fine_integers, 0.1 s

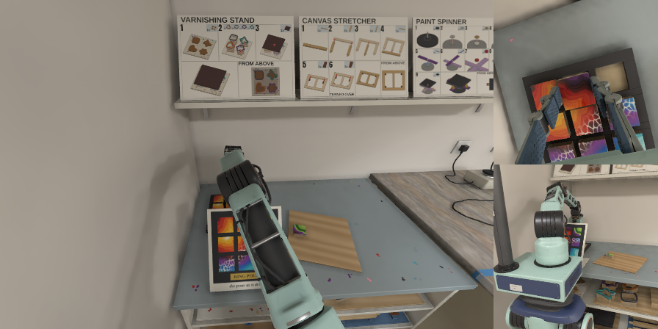R 775 136 952, 30 6 -95, -2 -100 -7, 51. Base. Camera 9 127 1585, 85 -8 -52, -9 -100 0
77517,13598,95185,-30401,420,-4602,5051,0,0,0

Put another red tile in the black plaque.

77668,13584,94983,-30405,436,-4606,4133,-12,-21,0
